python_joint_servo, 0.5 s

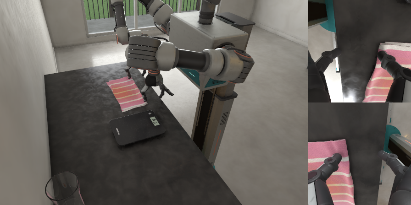R joints -40 140 14 144 -96 40 82, 279 -283 26, 0 0 -100, -100 1 0, 70, tips 0 -45 145, 23 103 129, 0 43 147, -23 103 129. L joints 106 -3 -112 117 -85 62 115, 275 -36 23, 0 -1 -100, 100 0 0, 70, tips 0 45 145, 23 -100 132, 0 -43 147, -23 -98 133. Torso joints 716. Base. Camera 667 815 699, -34 -72 -60, -91 40 3
right.servo_j([-0.703, 2.438, 0.243, 2.513, -1.682, 0.694, 1.428])
right.gripper.move(0.070)
right.move_thumb(0.000, -0.045, 0.145)
right.move_index(0.023, 0.103, 0.129)
right.move_middle(0.000, 0.043, 0.147)
right.move_ring(-0.023, 0.103, 0.129)
left.servo_j([1.856, -0.047, -1.961, 2.040, -1.484, 1.085, 2.006])
left.gripper.move(0.070)
left.move_thumb(0.000, 0.045, 0.145)
left.move_index(0.023, -0.100, 0.132)
left.move_middle(0.000, -0.043, 0.147)
left.move_ring(-0.023, -0.098, 0.133)
torso.move(0.716)
base.move(0.000, 0.000, 0.000)

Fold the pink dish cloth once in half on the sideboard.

right.servo_j([-0.680, 2.418, 0.240, 2.513, -1.655, 0.712, 1.393])
right.move_index(0.023, 0.102, 0.129)
right.move_middle(0.000, 0.042, 0.146)
left.servo_j([1.865, -0.043, -1.949, 2.045, -1.472, 1.091, 2.005])
left.move_index(0.023, -0.103, 0.128)
left.move_ring(-0.023, -0.101, 0.130)
